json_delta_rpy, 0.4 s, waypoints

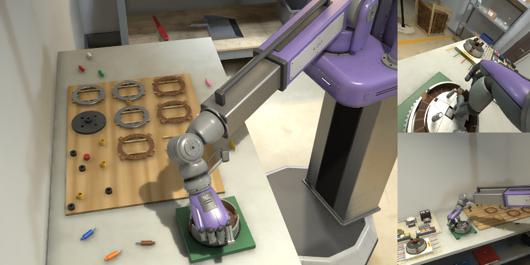R 632 386 911, -12 9 -99, 6 100 8, 20, tips 16 18 106, 17 71 105, 6 35 84, -8 30 75, -19 32 68. Base. Camera 977 973 1847, -32 -67 -67, -90 43 0

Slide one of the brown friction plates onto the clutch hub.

{"arm": {"position": {"x": 0.0, "y": 0.0, "z": 30.0}, "rotation": {"roll": 0.2, "pitch": 0.0, "yaw": 0.0}, "grip": 0.22, "thumb": {"thumb_x": 1.0, "thumb_y": -0.9, "thumb_z": -0.7}, "index": {"index_x": -0.4, "index_y": -0.3, "index_z": 0.8}, "middle": {"middle_x": 0.1, "middle_y": 0.4, "middle_z": 1.8}, "ring": {"ring_x": 0.0, "ring_y": 1.0, "ring_z": 3.0}, "little": {"little_x": 1.1, "little_y": 1.4, "little_z": 3.0}}, "base": {"forward": -0.1, "left": 0.1, "turn_left": 0.1}}
